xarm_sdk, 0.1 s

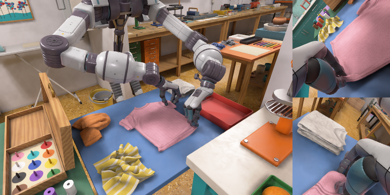R 630 -44 22, -1 5 -100, 12 99 5, 21, tips 22 38 152, 30 79 154, 5 80 154. L 855 -76 36, 21 -1 -98, -3 100 -1, 0, tips 22 -55 151, 30 -71 156, 6 -63 153. Base. Camera 1302 -621 585, -73 46 -51, 55 83 -5
right.set_servo_cartesian([630.2, -43.8, 22.4, 177.2, -0.7, 173.2])
right.set_gripper_position(150)
right.move_thumb(21.6, 38.2, 152.0)
right.move_index(29.9, 79.0, 154.0)
right.move_middle(5.5, 80.2, 154.1)
left.set_servo_cartesian([855.3, -76.0, 35.5, -179.1, 11.9, -177.9])
left.set_gripper_position(0)
left.move_thumb(21.8, -55.2, 151.5)
left.move_index(29.7, -70.8, 155.7)
left.move_middle(6.4, -63.3, 153.1)
base.move(0.0, 0.0, 0.0)

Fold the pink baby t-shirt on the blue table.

right.set_servo_cartesian([630.3, -46.8, 19.9, 177.0, -0.7, 173.2])
right.set_gripper_position(125)
right.move_thumb(21.5, 38.0, 153.2)
right.move_index(30.0, 77.1, 154.5)
right.move_middle(5.5, 76.8, 154.1)
left.set_servo_cartesian([855.4, -76.0, 35.5, -179.1, 11.9, -178.0])
left.move_thumb(25.8, -84.3, 136.9)
left.move_index(28.3, -43.0, 142.9)
left.move_middle(6.8, -54.6, 148.5)
